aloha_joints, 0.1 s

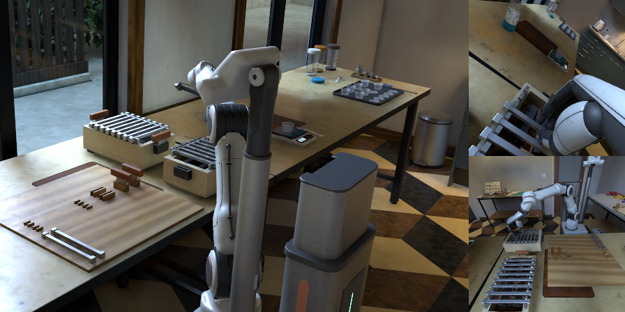R joints 45 26 69 -50 72 35, 500 -565 125, -1 -2 -100, -1 -100 2, 6, tips 21 50 176, 34 78 179, 9 78 178, -14 61 79, -31 59 72. Torso joints 237. Base. Camera -575 1062 867, 49 -79 -38, -83 -55 8
[0.789, 0.447, 1.204, -0.881, 1.250, 0.605, 0.05, 0.021, 0.050, 0.176, 0.034, 0.078, 0.179, 0.009, 0.078, 0.178, -0.014, 0.061, 0.079, -0.031, 0.059, 0.072, 0.237, 0.000, 0.000, 0.000]

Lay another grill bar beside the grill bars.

[0.792, 0.451, 1.182, -0.881, 1.266, 0.587, 0.06, 0.021, 0.049, 0.176, 0.034, 0.080, 0.179, 0.009, 0.080, 0.178, -0.014, 0.061, 0.079, -0.031, 0.059, 0.072, 0.237, 0.000, 0.000, 0.000]
